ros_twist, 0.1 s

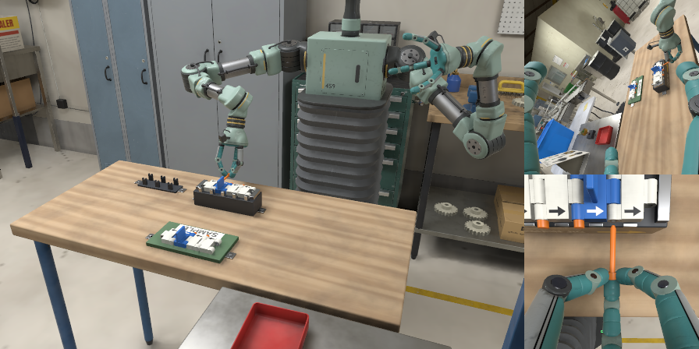R 487 -274 962, 36 0 -93, -47 -86 -18, 2, tips 0 -11 146, 11 7 146, -3 2 145. L 377 220 1321, 49 -86 -12, -83 -42 -37, 142, tips 0 82 147, 71 -41 147, -71 -41 147. Base. Camera 1649 290 1571, -84 -33 -43, -36 93 -1

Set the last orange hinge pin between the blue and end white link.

right_twist: {linear: {x: 0.003, y: 0.008, z: -0.003}, angular: {x: 0.00, y: 0.00, z: 0.00}}
right_gripper: {position: 0.000}
right_thumb: {thumb_x: 0.000, thumb_y: 0.000, thumb_z: 0.000}
right_index: {index_x: 0.000, index_y: 0.000, index_z: 0.000}
right_middle: {middle_x: 0.000, middle_y: 0.000, middle_z: 0.000}
left_twist: {linear: {x: 0.000, y: 0.000, z: 0.000}, angular: {x: 0.00, y: 0.00, z: 0.00}}
left_gripper: {position: 0.142}
left_thumb: {thumb_x: 0.000, thumb_y: 0.000, thumb_z: 0.000}
left_index: {index_x: 0.000, index_y: 0.000, index_z: 0.000}
left_middle: {middle_x: 0.000, middle_y: 0.000, middle_z: 0.000}
cmd_vel: {linear: {x: 0.000, y: 0.000}, angular: {z: 0.00}}
